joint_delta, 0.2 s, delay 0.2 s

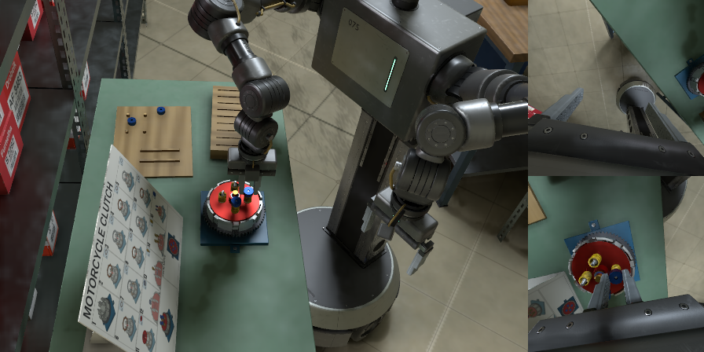R joints 103 -3 -109 91 -70 12 131, 485 15 121, 0 0 -100, -81 59 0, 23. L joints -30 137 33 116 -64 31 149, 447 390 293, 0 0 -100, 0 -100 0, 110. Torso joints 777. Camera 1080 665 1151, -47 -48 -74, -78 62 9

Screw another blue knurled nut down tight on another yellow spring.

R500500500499499500504515
